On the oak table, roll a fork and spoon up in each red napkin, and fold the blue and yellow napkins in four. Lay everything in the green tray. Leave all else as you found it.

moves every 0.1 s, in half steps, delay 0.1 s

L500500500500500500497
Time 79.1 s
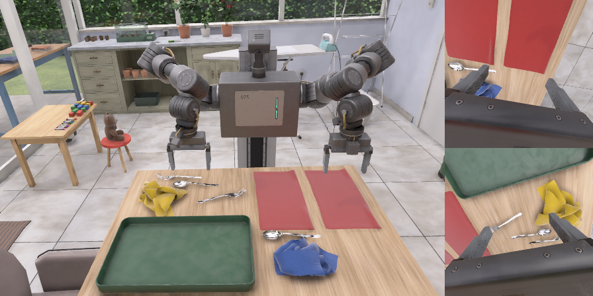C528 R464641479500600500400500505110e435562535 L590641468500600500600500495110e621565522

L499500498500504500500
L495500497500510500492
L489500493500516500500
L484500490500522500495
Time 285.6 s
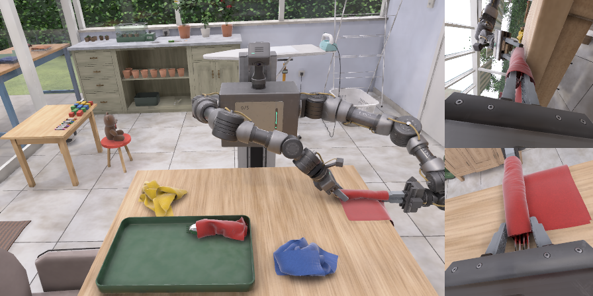C528 R604684493570571499498501400044e497617513 L639686490400497502497600499012e675643541

L526500500e504500505
L523500499e504502505
L520500499e502504506
L516500500e505502503
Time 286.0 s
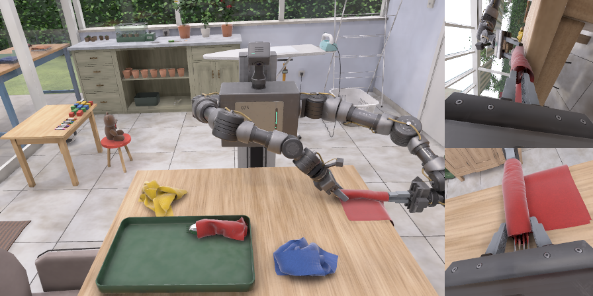C528 R604684493570571499498501400044e497617513 L644686490400497502497600499012e676644543

L510500500e501504504
Le500504503
hold
hold
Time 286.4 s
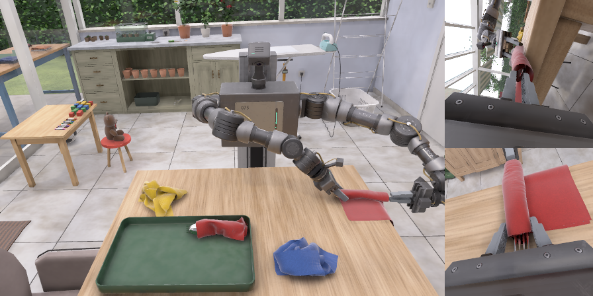C528 R604684493570571499498501400044e497617513 L646686490400497502497600500012e677644543

L500498500457498502504e513508523
L500500500414498503507
L501500502389496504500
L500500500386496503505
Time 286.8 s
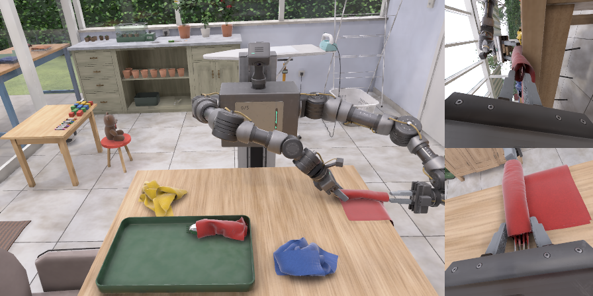C528 R604684493570571499498501400044e497617513 L646686490400497503496593464019e678646547

L500498500386494503500
L500498500386496503503
L500500500386496503500
L500500500387496505504
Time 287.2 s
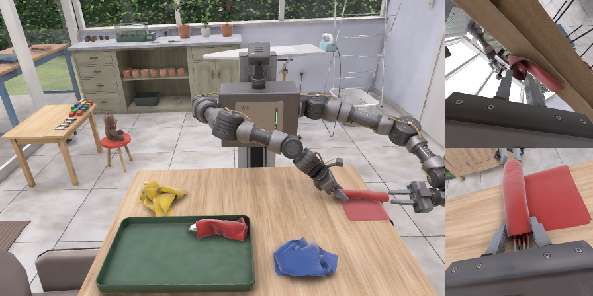C528 R604684493570571499498501400044e497617513 L646686490400497502497541409025e681649552

L500500500389494504500
L500498500387494505503
L500500500386496503500
L497500500386496503503
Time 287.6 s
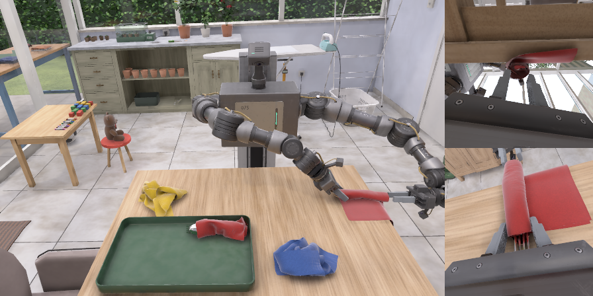C528 R604684493570571499498501400044e497617513 L646686490400497501500465406032e682652556

L497500500389496504500
L498500501389496504504
L500500500389496504500
L500500500387496505503
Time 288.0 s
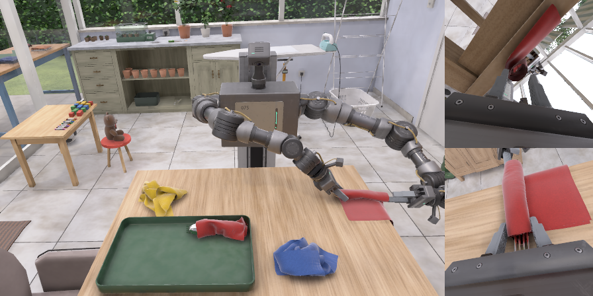C528 R604684493570571499498501400044e497617513 L646686490400497501502410457039e682657558

L500498500387496505500
L498500501394496504500
L500500500432498502500
L498500501470500501500
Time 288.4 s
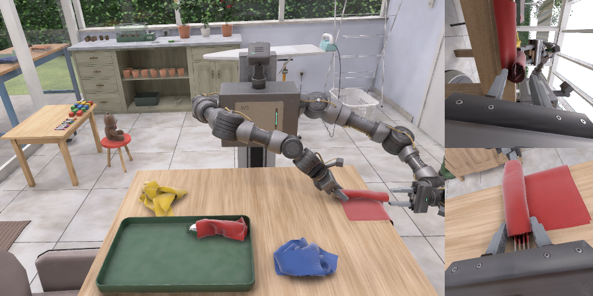C528 R604684493570571499498501400044e497617513 L646686490400497501503404529042e680663558

hold
hold
hold
L499500498457498502503
L499498498414496503505
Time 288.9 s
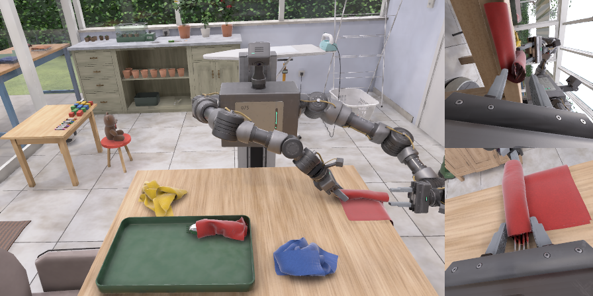C528 R604684493570571499498501400044e497617513 L646686490400496501504406535042e679664558

L500500500389496504500
L500500500386496503500e484526493
L498500501386496503500e493512495
L498500501386498503505e497502497
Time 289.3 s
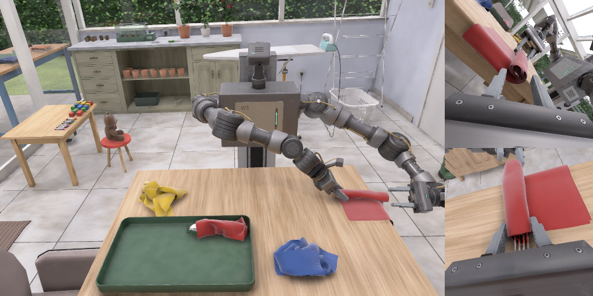C528 R604684493570571499498501400044e497617513 L646686490400496501503447585047e676670556

L498500501386498503500e499500498
L499500498384496505500e499502498
L500498500384496505500e500500500
L500500500386496503505e499500498
